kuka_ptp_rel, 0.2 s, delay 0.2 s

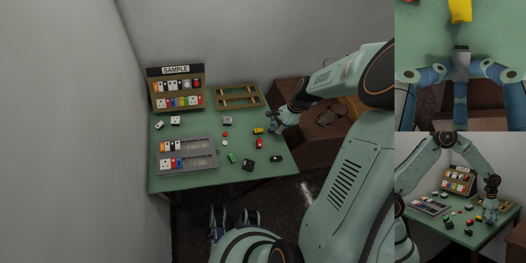R joints 12 31 101 3 39 5, 468 -107 41, -1 0 -100, 94 -34 -1, 21, tips 0 -18 146, 17 10 146, -16 9 146. Torso joints 215. Base. Camera 42 219 666, 49 7 -87, 13 -99 0

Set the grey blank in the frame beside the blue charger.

PTP_REL {A1 -2.43, A2 -4.28, A3 2.90, A4 -0.81, A5 1.37, A6 -2.63}
GRIP(6.4)
